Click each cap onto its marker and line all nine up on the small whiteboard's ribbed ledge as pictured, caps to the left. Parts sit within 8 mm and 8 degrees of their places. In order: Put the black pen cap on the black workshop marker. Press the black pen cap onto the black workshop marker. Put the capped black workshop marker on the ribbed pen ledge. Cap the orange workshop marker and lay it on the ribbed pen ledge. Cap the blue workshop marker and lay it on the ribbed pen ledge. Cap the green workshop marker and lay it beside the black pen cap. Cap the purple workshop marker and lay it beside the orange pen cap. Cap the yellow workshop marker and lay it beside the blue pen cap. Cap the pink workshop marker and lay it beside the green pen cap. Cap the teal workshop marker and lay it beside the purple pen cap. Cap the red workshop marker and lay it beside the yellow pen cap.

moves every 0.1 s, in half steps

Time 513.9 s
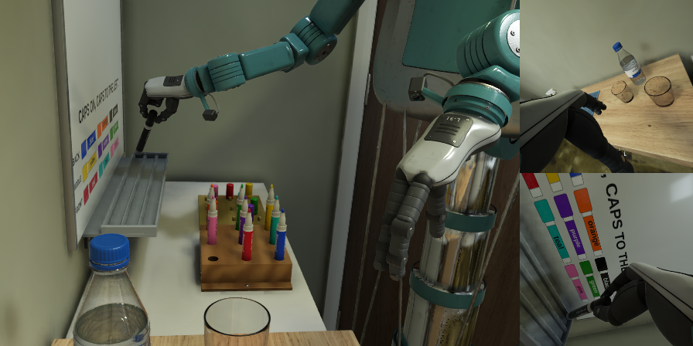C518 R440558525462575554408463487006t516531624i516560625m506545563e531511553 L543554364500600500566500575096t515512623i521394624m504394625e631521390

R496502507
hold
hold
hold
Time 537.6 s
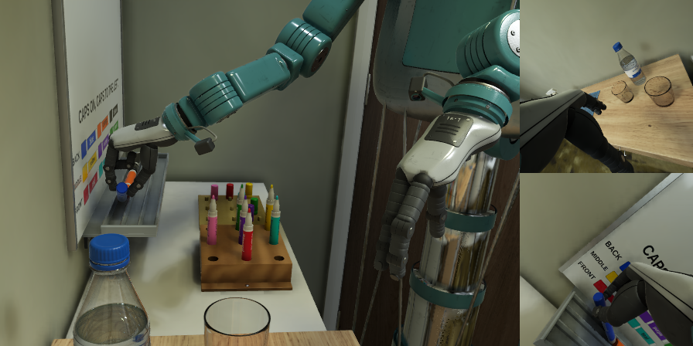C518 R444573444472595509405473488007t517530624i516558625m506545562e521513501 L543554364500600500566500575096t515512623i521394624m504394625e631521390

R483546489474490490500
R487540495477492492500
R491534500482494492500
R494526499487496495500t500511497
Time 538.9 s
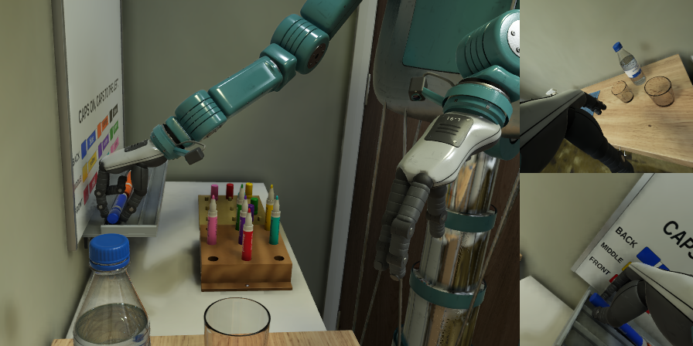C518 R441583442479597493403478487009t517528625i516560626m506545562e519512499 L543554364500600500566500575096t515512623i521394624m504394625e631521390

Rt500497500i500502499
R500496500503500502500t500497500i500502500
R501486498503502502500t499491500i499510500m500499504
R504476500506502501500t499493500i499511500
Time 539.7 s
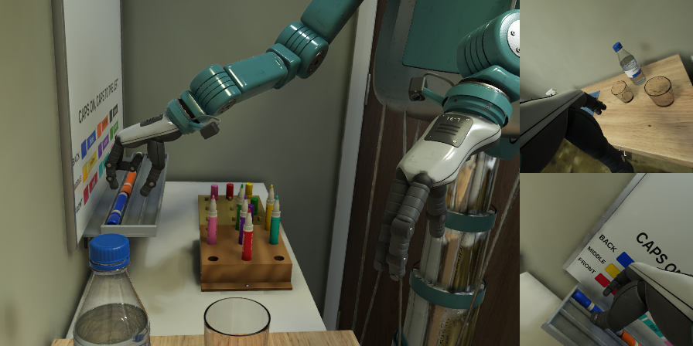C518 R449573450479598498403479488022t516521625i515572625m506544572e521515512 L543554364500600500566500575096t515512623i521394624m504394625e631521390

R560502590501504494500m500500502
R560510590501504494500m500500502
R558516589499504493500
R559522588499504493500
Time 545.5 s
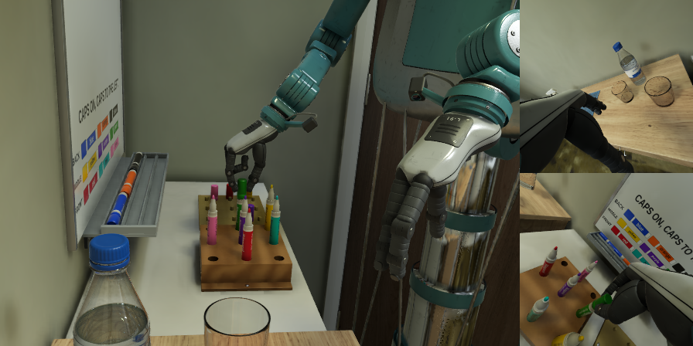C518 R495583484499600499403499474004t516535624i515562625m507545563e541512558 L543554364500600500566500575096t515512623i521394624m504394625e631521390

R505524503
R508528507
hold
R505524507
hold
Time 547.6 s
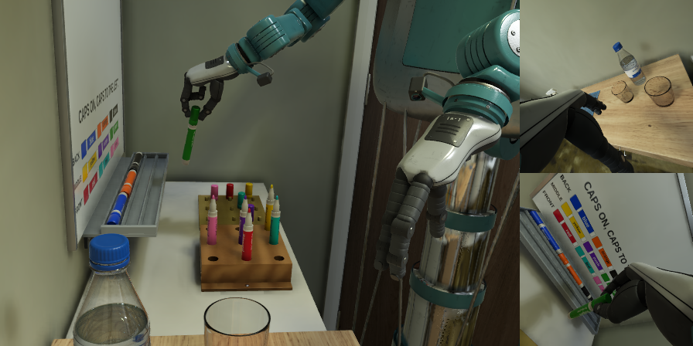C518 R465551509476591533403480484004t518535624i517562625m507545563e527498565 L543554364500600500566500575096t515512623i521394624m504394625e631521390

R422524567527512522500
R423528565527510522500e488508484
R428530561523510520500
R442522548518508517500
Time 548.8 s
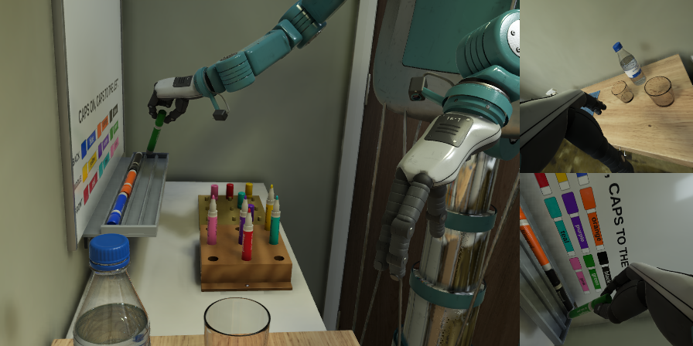C518 R446558526464576555407466487004t517535624i517562625m507545563e525502560 L543554364500600500566500575096t515512623i521394624m504394625e631521390

R498526495496498495500
R494554485490498490500t501518493i501482493
R485566469484496484500t501516494i501484494
R477564455481494480500t500514495i501486495
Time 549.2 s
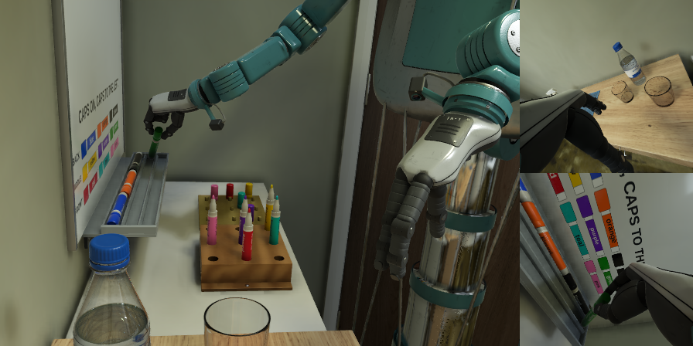C518 R444568522470582548405473487005t517535624i515562625m507545563e525505556 L543554364500600500566500575096t515512623i521394624m504394625e631521390

R473568458480494478500t500513496i502487496
R475570470480494478500t501512496i502488496
R483560486483496481500t501512496
R489542496488498489500t501512496i502489497
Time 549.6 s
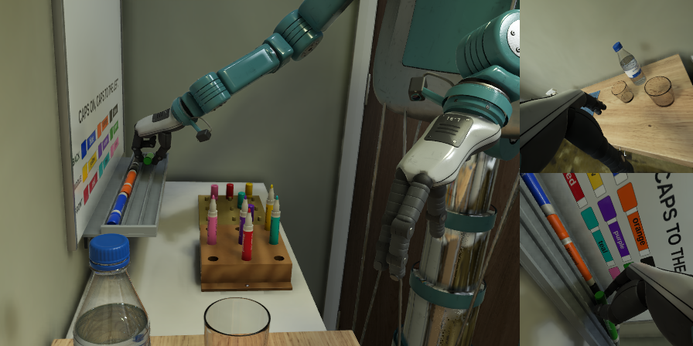C518 R440582516481591537402485487005t516534624i515563625m507545563e522509547 L543554364500600500566500575096t515512623i521394624m504394625e631521390

R496522500494498494500t501511496
Ri502490497
Rt501511497
hold
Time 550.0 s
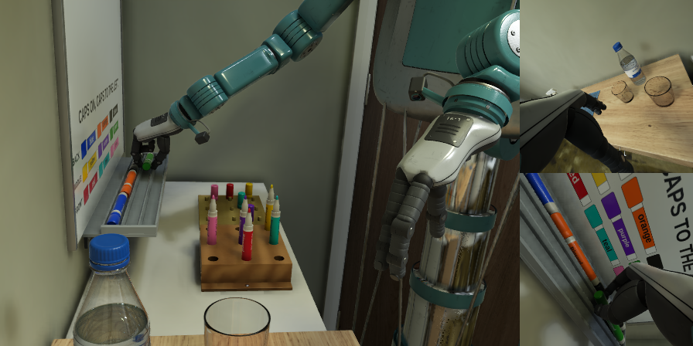C518 R440584516482592535402486486005t516534624i516563625m507545563e521509546 L543554364500600500566500575096t515512623i521394624m504394625e631521390

hold
Ri501490497
R499500502497500501500t500505499i500495499
R499500502496500500500t500500499i501500500
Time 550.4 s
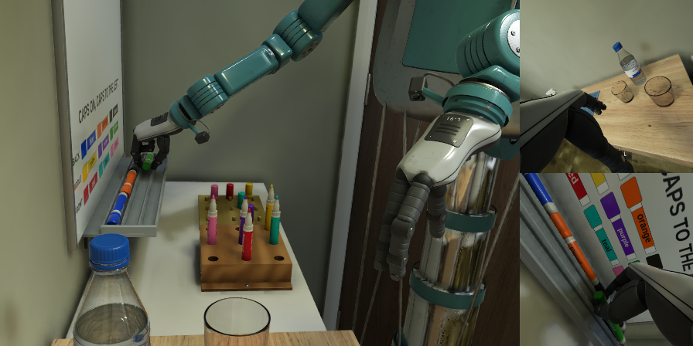C518 R439584516482592534402486487006t516534625i515563625m507545563e521509546 L543554364500600500566500575096t515512623i521394624m504394625e631521390

R499500502494500499500t500499500i500501500
Rt500499500i500501500
R500498500t500498500i500502500
R500498500498498499500t500497500i500503500
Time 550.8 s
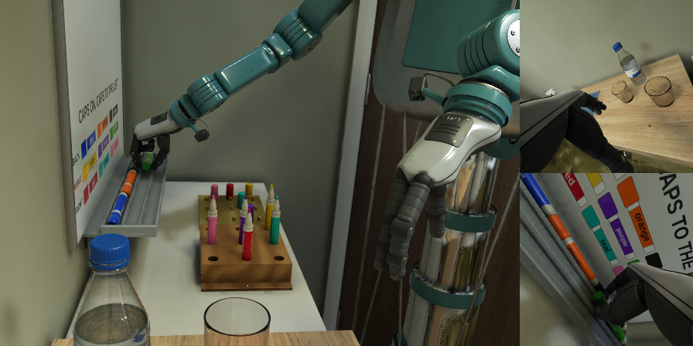C518 R439583516483593532402486487009t515531624i516566626m507545563e521508547 L543554364500600500566500575096t515512623i521394624m504394625e631521390

R502492501496498500500t500490500i500508500m500499504
R502482501494500499500m500500506e497484521
R512466502492500498500t500493500i500504500m500500506e498476536
R531446501492500498500m499500506e505468553
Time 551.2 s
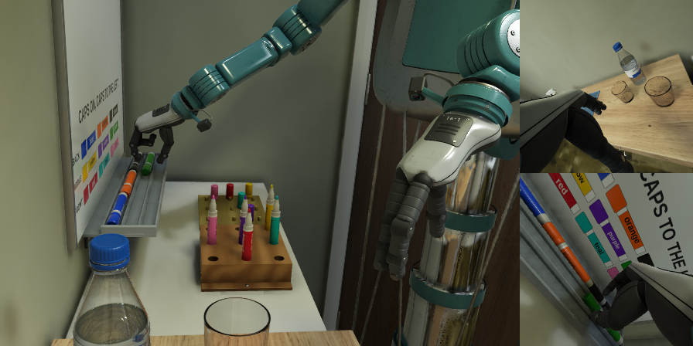C518 R441578516483595528402486487022t515522624i516572626m507545569e521506551 L543554364500600500566500575096t515512623i521394624m504394625e631521390

R561450502493500496500m499499505
R589474501490502494500
R606502502487502490500
R611520502487502490500i499500500m500500501
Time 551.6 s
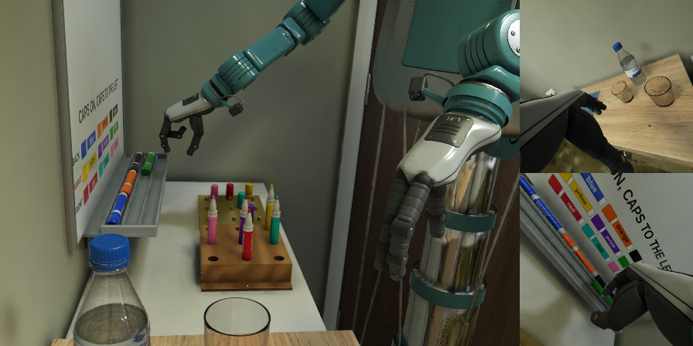C518 R457574516487597521401489488022t515522624i516572626m506544573e527500564 L543554364500600500566500575096t515512623i521394624m504394625e631521390

R606534502486502492500
R602546502486504492500
R598556501487502490500e549508518
R595562502487502490500e551510512
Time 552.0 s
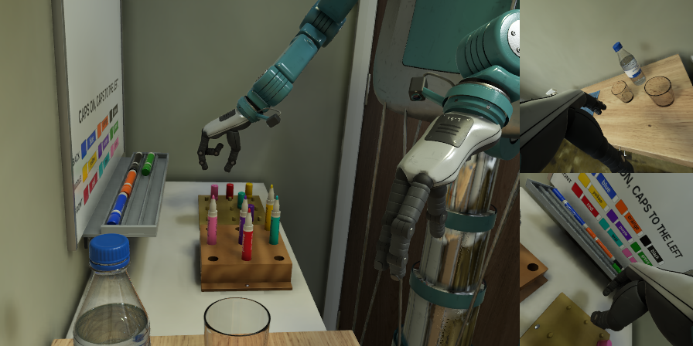C518 R479582516493599512401494491022t515522624i515573626m506544574e538501569 L543554364500600500566500575096t515512623i521394624m504394625e631521390

R592566503484502491500e553516507
R588568503486502492500
R570562502488502493500
R545552502491502495500
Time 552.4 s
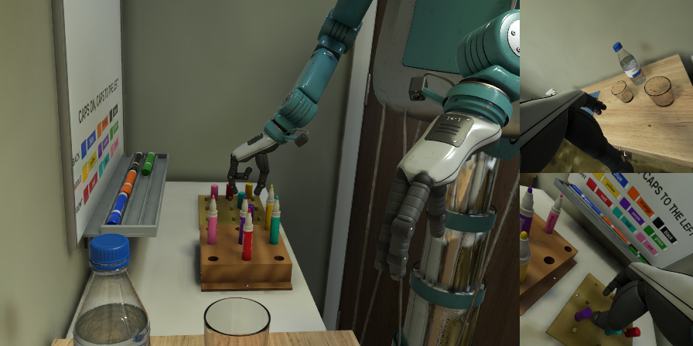C518 R498597516499600501400499493022t515522624i515573626m506544574e549505570 L543554364500600500566500575096t515512623i521394624m504394625e631521390

R522536501495502497500
R509516500
hold
R500500500
R500500500
R500502500t500503500i500496500
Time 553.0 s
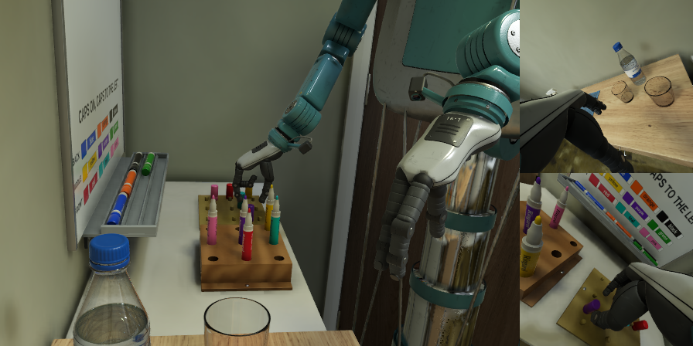C518 R500601516500600500400500494022t515522624i515573626m506544574e552507568 L543554364500600500566500575096t515512623i521394624m504394625e631521390

R499516497t500505500i500494500
R499532497t500505500i500494500
R499536497t500505500i500494500
R501532498t500504500i500494500
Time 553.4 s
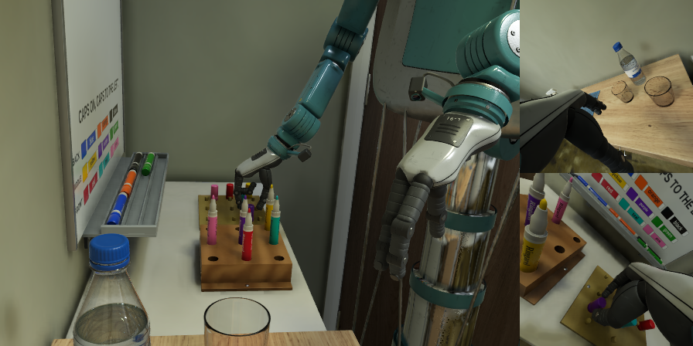C518 R500606516500600500400500494013t515527624i515567626m506544574e553510565 L543554364500600500566500575096t515512623i521394624m504394625e631521390

R498522499t499504500i500494500
R500512500t500504500i501493500
R500506500t500504500i501493500
R500502500t500502499i500496498
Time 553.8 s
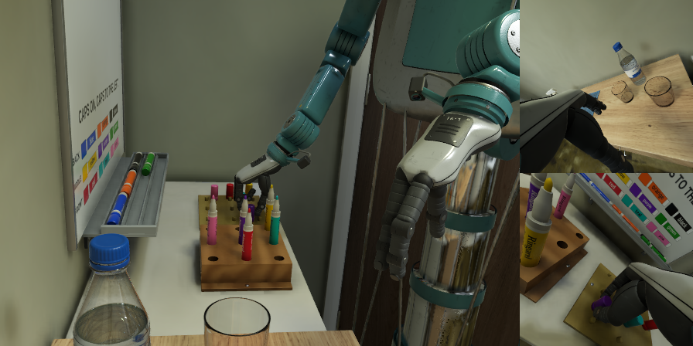C518 R500609516500600500400500494007t515530625i516561627m506544574e554512563 L543554364500600500566500575096t515512623i521394624m504394625e631521390

Rt501507498i501492497m500500498
R502496501t501513496i502488495m500500497
R500476500t501514496i502488496
R498450499t501514496i502487496m500500497e484470532
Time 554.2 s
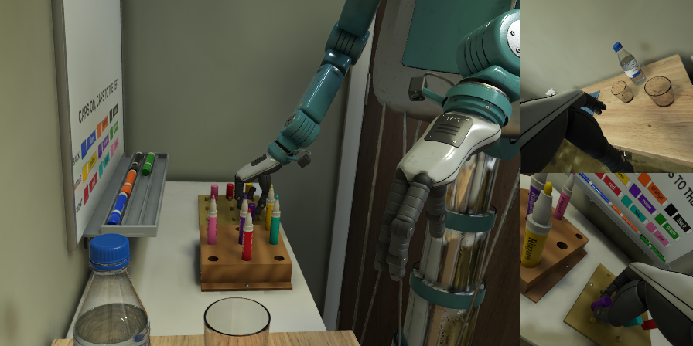C518 R500607516500600500400500494006t515531624i516559625m506544571e554511564 L543554364500600500566500575096t515512623i521394624m504394625e631521390

R499424490500498500500t502514496m500500497
R499410472500494500500m500500497
R498418446500490500500m500500497
R496432420500486500500
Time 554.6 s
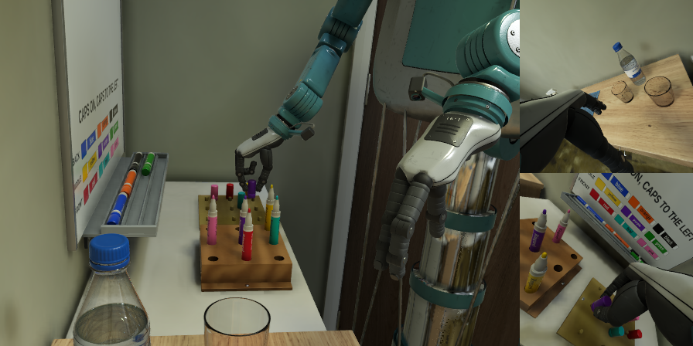C518 R499592512499600500400499491006t515531624i516559626m506544569e549504571 L543554364500600500566500575096t515512623i521394624m504394625e631521390

R494440408500484500500m500500497
R493442405500482500500e466520467
R493448405500482500500m500500497e466524458
R494452403500484500500e469528449
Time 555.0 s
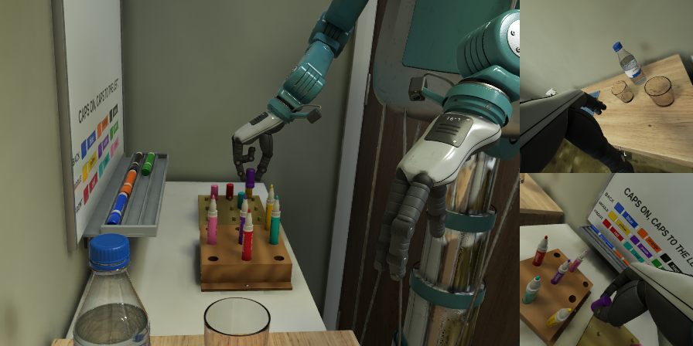C518 R498578491499600500403499478006t515531624i516559626m506545565e543508564 L543554364500600500566500575096t515512623i521394624m504394625e631521390

R495462401500484500500e472534439
R494472403500484500500
R495484422498488499500
R496494445497492501500m500501499
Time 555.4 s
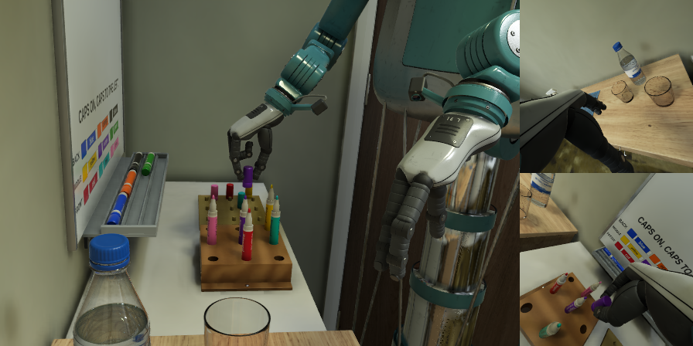C518 R497572471499600500405499468006t515531624i516559626m506545564e538515551 L543554364500600500566500575096t515512623i521394624m504394625e631521390

R498500474
R500500491500498500500
R500500500
hold
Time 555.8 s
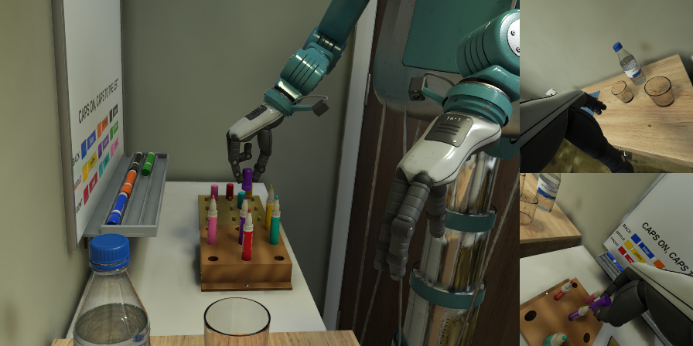C518 R497572468499600500406499466007t515531624i516559626m506546563e537516548 L543554364500600500566500575096t515512623i521394624m504394625e631521390

hold
hold
R499506497504500505500t503517495i503484494
R501514494509500509500t504526490i505476489m500499500
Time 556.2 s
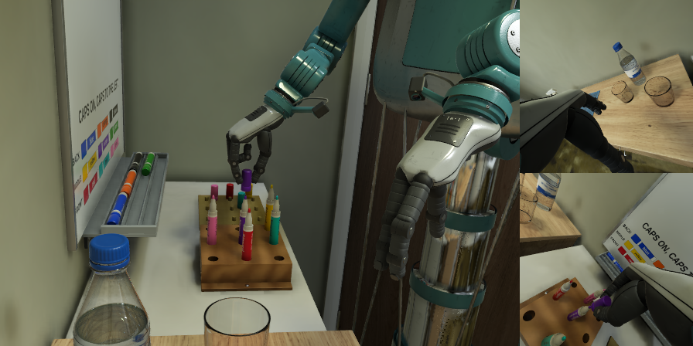C518 R497572468498600501406498466007t515531624i516559626m506546563e537517548 L543554364500600500566500575096t515512623i521394624m504394625e631521390

R502524492509500509500t504529488i505472487
R501532494506500506500t504530488
R500540496i506472487
R501542498i505472486
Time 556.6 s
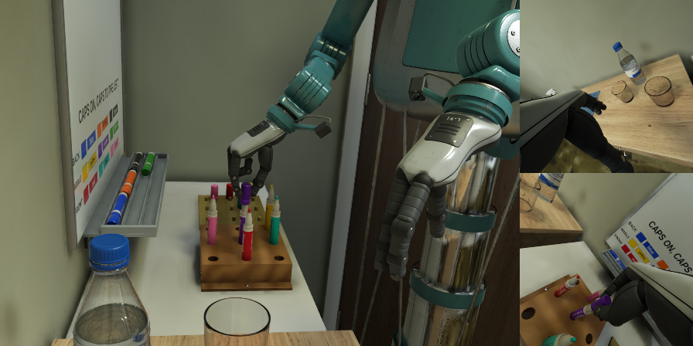C518 R497580467494600505406496466005t516532624i516559625m506545563e540519544 L543554364500600500566500575096t515512623i521394624m504394625e631521390

R502536501
R503528504
R503522506
R505526507
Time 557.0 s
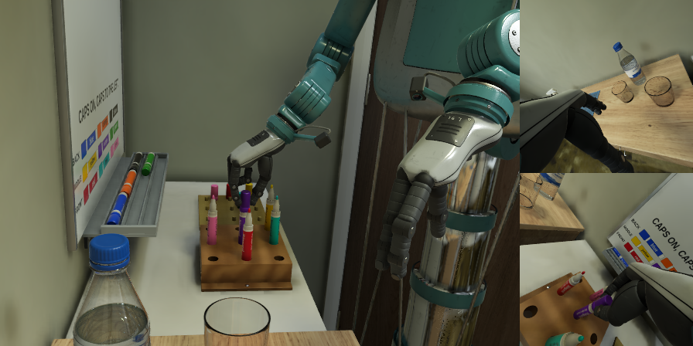C518 R497584467493600504406495466005t515532624i516559625m506545563e541520543 L543554364500600500566500575096t515512623i521394624m504394625e631521390

R505526507
hold
hold
R501494503t503526490i505473488e491496504
R500464500t503525490i505474488e484492507
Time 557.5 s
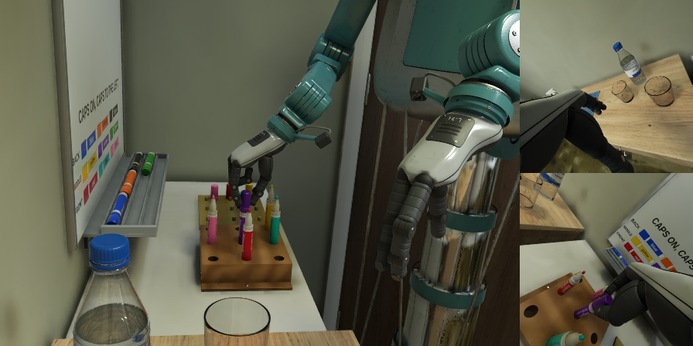C518 R497583467493600505406495466005t515532624i516559625m506545563e541520543 L543554364500600500566500575096t515512623i521394624m504394625e631521390

R497426498t503524491i505475489e482488513
R498394499t503523491e479486513
R500384500i504476490e475486509
R497386501502500501500t502522492e472488501
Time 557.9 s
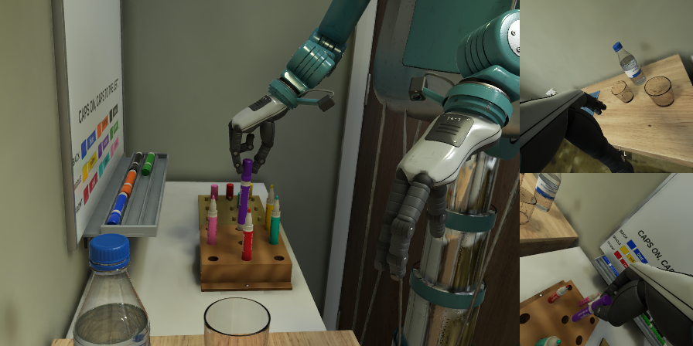C518 R497564467493600505406495466005t515532624i516559625m506545563e536517546 L543554364500600500566500575096t515512623i521394624m504394625e631521390

R479400509506504506500i504477490e468490491
R457420520512508511500e465490485
R437460531520514518500t506521492e468490484
R422496537525516521500i504478491
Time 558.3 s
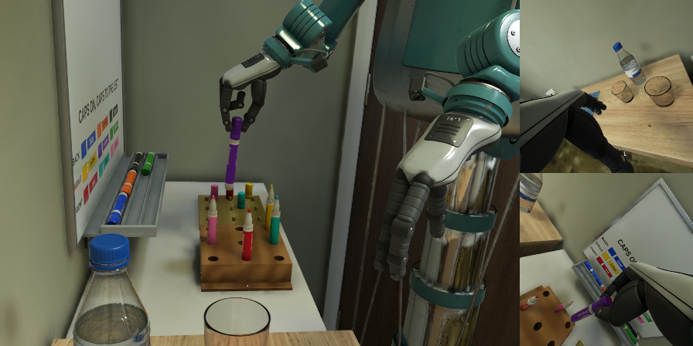C518 R489548471486598513405491470005t513532624i516559625m506545563e530515544 L543554364500600500566500575096t515512623i521394624m504394625e631521390

R414518539526518523500
R411524540526518523500
R411526540528518524500
R414526539528516524500
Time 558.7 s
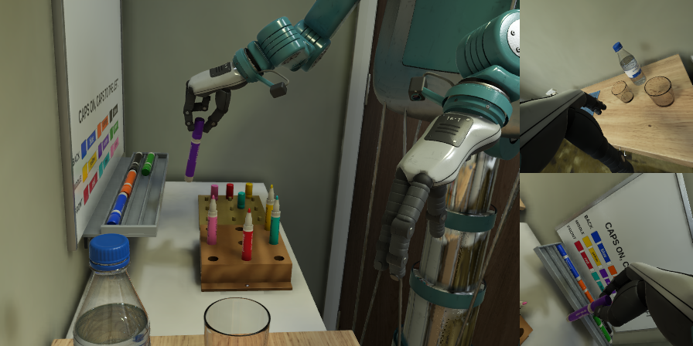C518 R472551479475592531404482479005t514532624i518559626m506545563e525514540 L543554364500600500566500575096t515512623i521394624m504394625e631521390

R417526539525516525500
R420528538524516522500
R436522529520512518500e482496471
R457516520511508513500t505522492
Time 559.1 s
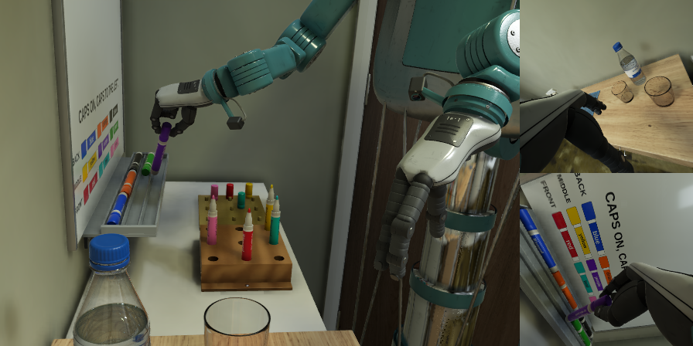C518 R454557488466578552406468486005t514532624i518559626m506545563e522514533 L543554364500600500566500575096t515512623i521394624m504394625e631521390

R478508511505504507500
hold
hold
hold
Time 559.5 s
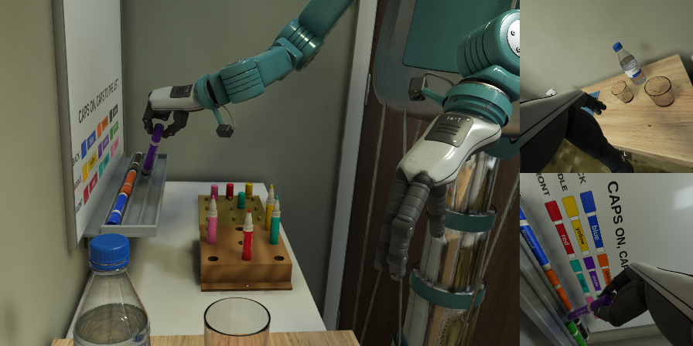C518 R451558490464576555407466487005t515532624i518559626m506545563e521514532 L543554364500600500566500575096t515512623i521394624m504394625e631521390

R493526492496498495500t505519494i501481492
R487552482491498491500t505516495i500483493
R481564464486496483500t505515495i500485494
R477566455482494479500t503514496i501487495
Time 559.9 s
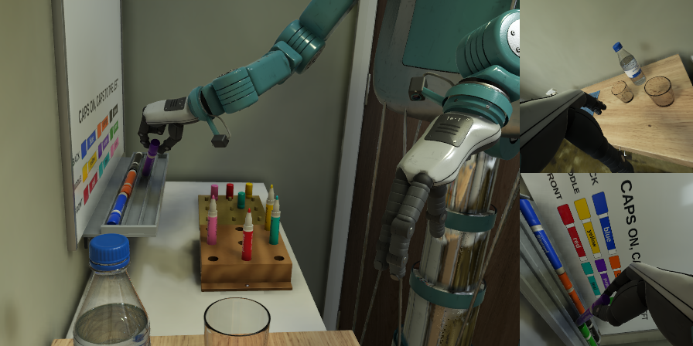C518 R449566486469581550405471487006t518531624i516559625m506545563e521515527 L543554364500600500566500575096t515512623i521394624m504394625e631521390

R475570459479494477500t501513496i502488496
R476572473480494478500
R483560486485496482500t500512497i502489497
R489544496488498489500
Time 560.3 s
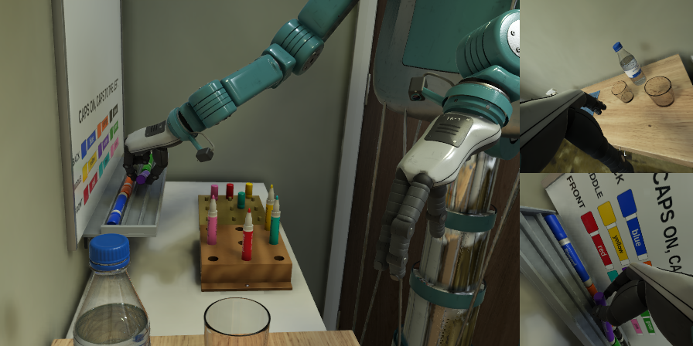C518 R444581479480590539402484487006t518531624i516560626m506545563e519514519 L543554364500600500566500575096t515512623i521394624m504394625e631521390

R497524498492498493500
Rt501511497
R500500500
hold
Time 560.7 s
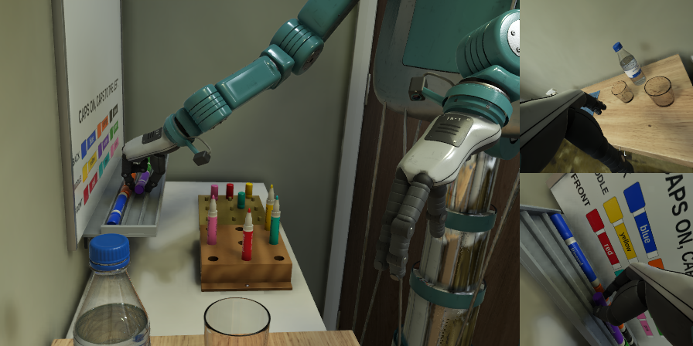C518 R444584478482592535402487486006t517531624i516560626m506545563e519514518 L543554364500600500566500575096t515512623i521394624m504394625e631521390

hold
R499500502497500501500t501505498i501494498
R499500502493500501500t499500500i500500501
Rt500499500i500501500
Rt500498500i500501499
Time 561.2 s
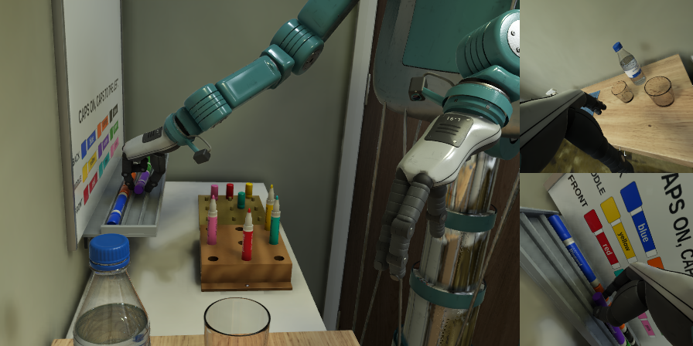C518 R444584479482593533402486487008t516530624i516562627m506545563e519514519 L543554364500600500566500575096t515512623i521394624m504394625e631521390

R500498500498498499500i500502499
R500496500497498498500t500497500i499503500
R501486503494500499500t500492500i500509500m500500502
R504476505494500499500t499492500i499510500m500499507
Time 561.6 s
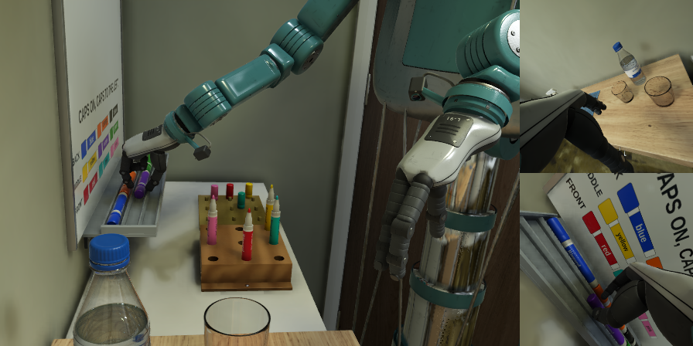C518 R444582479483594530402486486014t516526624i515566626m506545563e519514521 L543554364500600500566500575096t515512623i521394624m504394625e631521390

R514456517494500499500t499495500i500507499m500500505e497492551
R525444530494502499500m500500506
R541460557495504497500m500500505
R555486578493506496500m500499505
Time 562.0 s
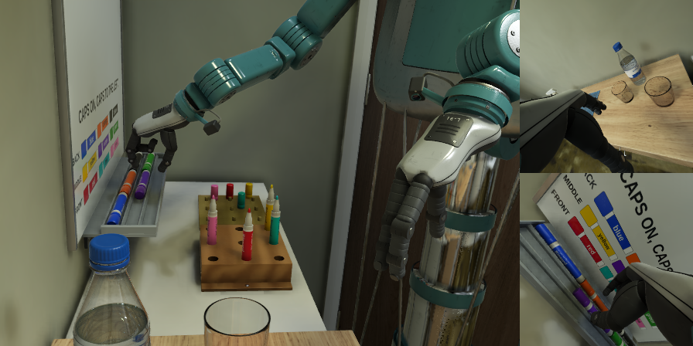C518 R449573485484595526402487488022t515521624i515572625m506544571e521512535 L543554364500600500566500575096t515512623i521394624m504394625e631521390

R560504590491506495500
R562512591491508495500
R560520590491508495500e537470589
R561526588490508494500e536464584
